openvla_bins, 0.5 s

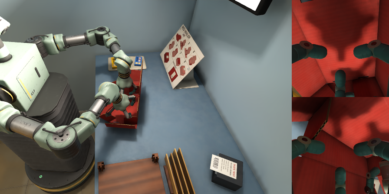R -96 68 1001, 30 40 87, -26 -84 48, 46, tips 0 -33 135, 26 15 133, -26 15 133. L -124 -10 1082, -4 71 70, 96 -17 22, 44, tips 0 30 133, 26 -15 132, -26 -15 133. Base. Camera 870, 5 -67 -74

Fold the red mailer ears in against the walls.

127 135 134 132 124 129 84 128 129 126 128 128 128 128 128 128 112 91 113 110 159 161 80 128 128 128 128 128 128 128 128 128 128 128 128
